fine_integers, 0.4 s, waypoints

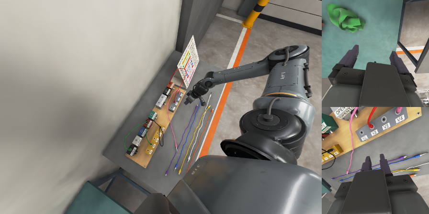R 303 -443 185, 15 16 -98, 4 -99 -15, 28. L 166 627 222, 0 0 -100, 0 -100 0, 94. Base. Head -45 68. Camera 200 -40 975, 26 -26 -93, -71 -71 0
30254,-44332,18453,-29747,-358,-2362,2765,16644,62657,22236,31415,0,-2,9400,0,0,0,-7860,11945

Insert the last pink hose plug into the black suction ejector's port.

24429,-33127,18683,-28808,3153,3382,2765,16638,62670,22257,31416,0,0,9400,-12,1,-1,-7858,11945
